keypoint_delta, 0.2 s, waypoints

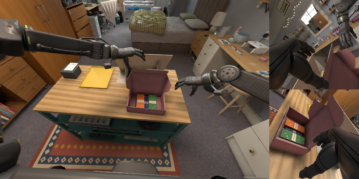R 276 420 359, -11 99 8, -87 -14 47, 73, tips 13 -4 104, 18 82 106, 3 82 105, -10 82 102, -23 82 89. L 11 289 431, 51 84 17, -80 54 -25, 73, tips 12 4 105, 18 -82 105, 3 -82 106, -10 -82 102, -23 -81 89. Base. Camera 1404, 0 75 66, 100 0 0

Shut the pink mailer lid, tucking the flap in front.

R483477549479502503504493522t500500500i500500500m500500500r500500500l500501500 L459509517450504481464539493i500500501m500500500r500500500l500498500 B500500500
